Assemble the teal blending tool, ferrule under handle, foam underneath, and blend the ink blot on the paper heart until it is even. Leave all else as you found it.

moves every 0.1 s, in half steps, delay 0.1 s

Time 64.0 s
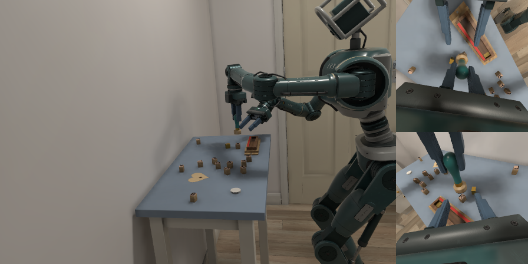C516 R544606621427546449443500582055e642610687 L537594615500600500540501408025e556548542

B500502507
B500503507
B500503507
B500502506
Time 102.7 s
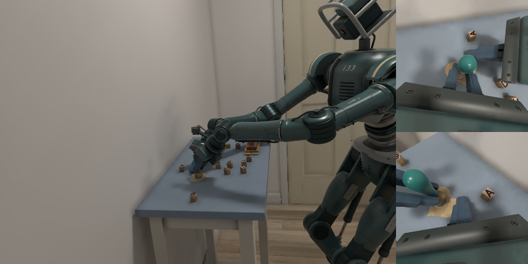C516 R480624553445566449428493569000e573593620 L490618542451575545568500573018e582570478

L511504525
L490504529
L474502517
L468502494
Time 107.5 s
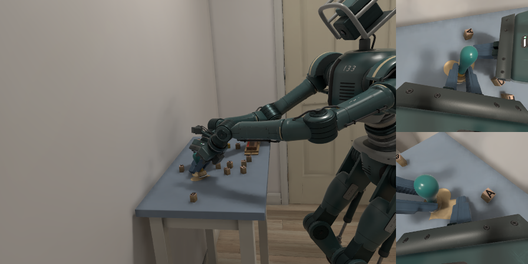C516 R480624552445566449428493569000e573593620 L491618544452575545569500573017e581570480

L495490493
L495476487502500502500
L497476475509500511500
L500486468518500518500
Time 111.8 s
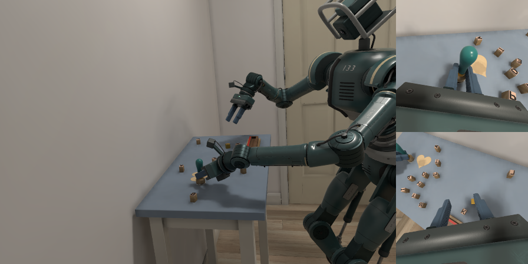C516 R529594614442576471455500589050e606587679 L490618530436547561569500573017e594583465

hold
hold
hold
L500502500500500500533
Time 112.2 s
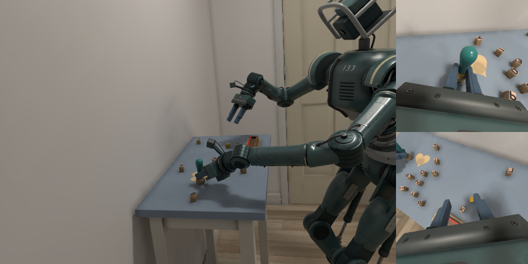C516 R530594615443577471455500589050e606587680 L490618530436547561569500573017e594583465

hold
hold
hold
hold
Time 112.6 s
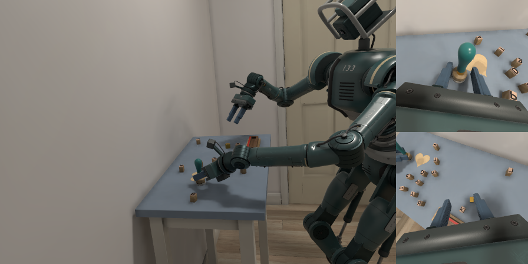C516 R529594615443577471455500589050e606587680 L490618530436547561569500573050e594583465

hold
L500496498
L509486491
L523472479
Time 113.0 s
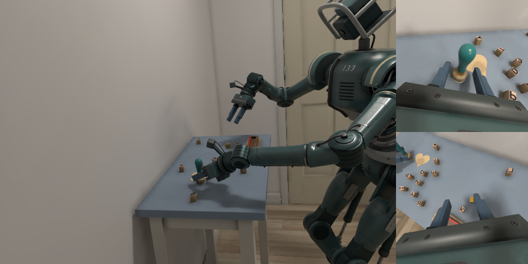C516 R529594615443577471455500589050e606587680 L490618529436547561569500573050e594583465

L540456465500498498500
L554444450498494496500
L565442443497488494500
L572446440493484489500
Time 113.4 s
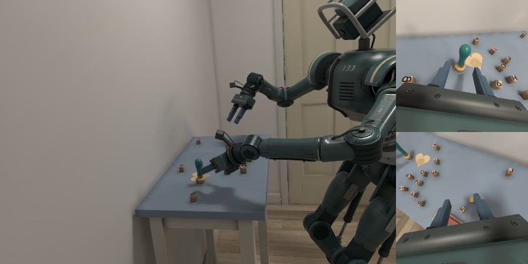C516 R529594615443577471455500589050e606587680 L501607519434549557565500576050e603575450

L576452439492480485500
L578456437490474485500
L580458435490472483500
L580458435490472481500
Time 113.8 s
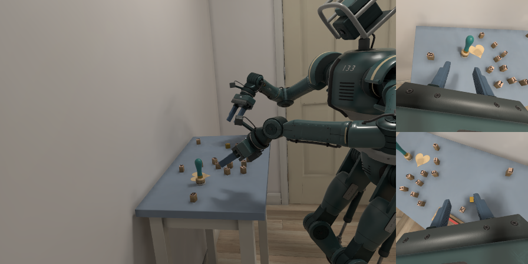C516 R529594615443577471455500589050e606587680 L518597506431560541551500586050e616565438

L582466433490472481500
L584478434492472481500
L584494434494474481500
L580508437494476481500
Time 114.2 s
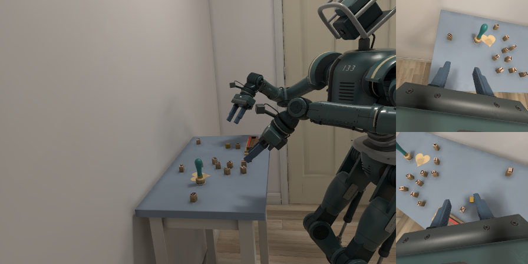C516 R529594615443577471455500589050e606587680 L535592492433571523533500595050e631559431

L562514453496482483500
L540512469497488490500
L520508484499494494500
hold
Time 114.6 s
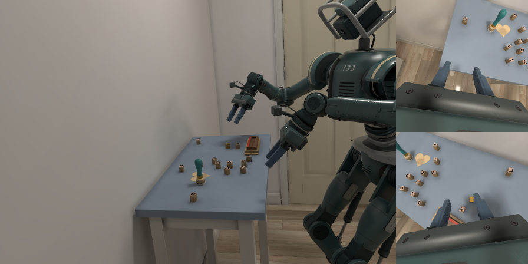C516 R529594615443577471455500589050e606587680 L545594484437576515523500597050e639557429

hold
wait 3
L502498500
hold
hold
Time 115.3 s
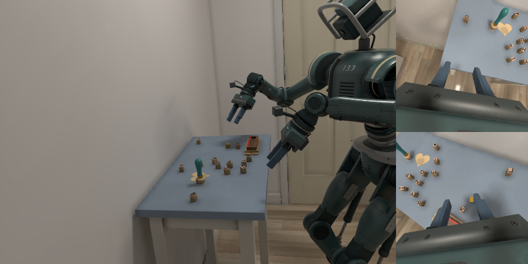C516 R529594615443577471455500589050e606587680 L545594484438577515523500597050e639557429

hold
hold
hold
hold
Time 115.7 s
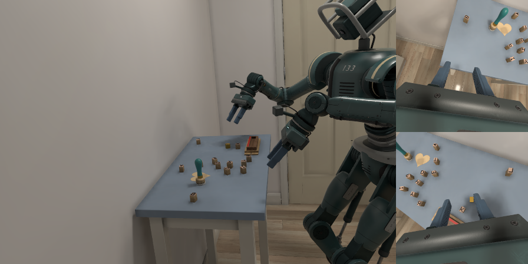C516 R529594615443577471455500589050e606587680 L545594484438577515523500597050e639557429

hold
hold
hold
hold
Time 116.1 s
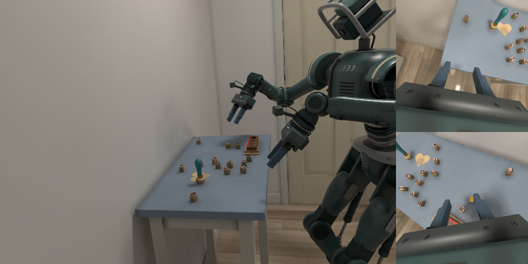C516 R529594615443577471455500589050e606587680 L545594484438577515523500597050e639557429

done
